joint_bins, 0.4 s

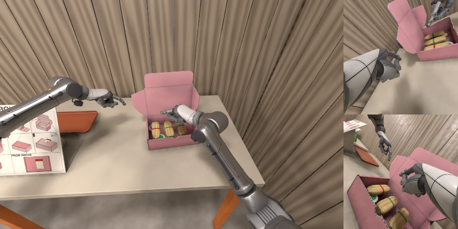R joints 26 14 -22 110 33 -53 -4, 683 -21 907, 40 40 -82, 59 58 57, 0, tips 27 85 103, 31 114 134, 5 43 70, -11 40 64. L joints 53 60 -46 90 88 -49 -14, 750 283 930, 11 -13 -98, -67 72 -17, 0, tips 27 -86 102, 31 -119 131, 5 -44 70, -11 -41 63. Torso joints 691. Base. Head -2 39. Camera 142 -1 1400, 77 -2 -64, -3 -100 0

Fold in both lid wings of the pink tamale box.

159 127 99 82 110 159 161 0 128 128 128 128 128 128 128 128 128 128 128 128 137 113 121 122 118 128 135 0 128 128 128 128 128 128 128 128 128 128 128 128 128 128 128 128 128 128
